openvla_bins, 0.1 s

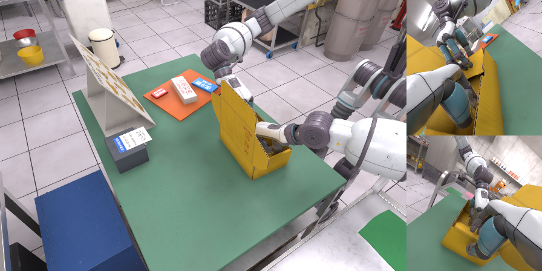R 141 -56 950, 13 83 54, 44 44 -79, 32, tips 21 24 153, 30 74 154, 6 78 154. L 187 56 924, -25 68 69, 76 58 -29, 0, tips 29 -51 101, 27 -53 151, 8 -55 93. Base. Camera 731, -1 -69 -72

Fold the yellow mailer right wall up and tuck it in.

128 129 129 133 127 129 65 128 128 128 128 128 128 128 128 128 128 128 128 128 128 128 0 128 128 128 128 127 128 128 128 128 128 128 128
